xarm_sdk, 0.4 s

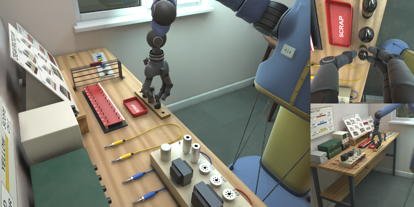R 680 -241 77, 0 0 -100, -99 -15 0, 29, tips 0 -26 176, 15 26 178, -15 25 178. Base. Camera 1053 538 632, -35 -75 -57, -90 43 -1
arm.set_servo_cartesian([679.6, -241.1, 76.7, -179.9, 0.2, -81.5])
arm.set_gripper_position(159)
arm.move_thumb(0.0, -25.8, 176.4)
arm.move_index(15.2, 25.7, 177.8)
arm.move_middle(-15.2, 24.9, 177.9)
base.move(0.0, 0.0, 0.0)

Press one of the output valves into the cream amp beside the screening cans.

arm.set_servo_cartesian([679.0, -241.0, 72.0, -179.7, 0.3, -81.5])
arm.set_gripper_position(8)
arm.move_thumb(0.0, -0.4, 166.4)
arm.move_index(15.2, 5.1, 171.8)
arm.move_middle(-15.2, 3.9, 171.5)
